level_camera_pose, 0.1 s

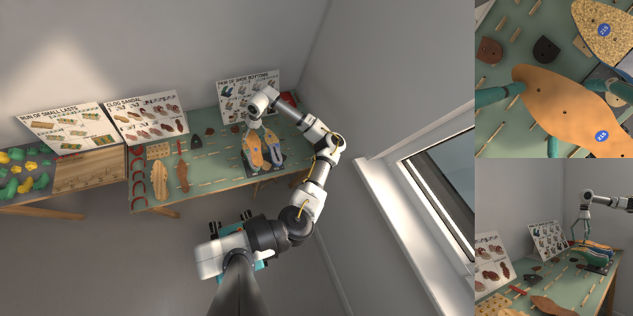R 76 903 539, -3 100 4, 41 5 -91, 91, tips 0 -49 200, 47 26 200, -46 25 200. Base. Camera 1880, 0 91 40, 100 0 0
R519726385497600504541505409091t500500500i500500500m500500500 B500500500

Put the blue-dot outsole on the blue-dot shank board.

R535724389498600504541504409076t500499500i496499500m505499500
